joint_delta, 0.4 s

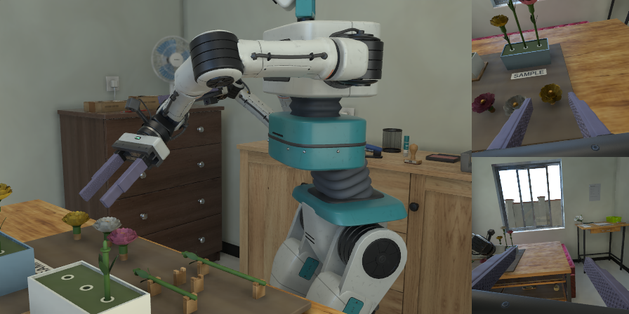R joints -28 22 65 133 -66 70 -33, 349 -362 1073, 84 53 -7, 51 -83 -23, 128. L joints 91 15 -113 99 -138 96 125, 573 143 890, 66 45 -60, 56 -83 0, 67. Torso joints 341. Camera 529 1155 1139, -24 -96 -17, -97 24 0

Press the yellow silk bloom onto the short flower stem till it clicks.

L491506493489487481496500
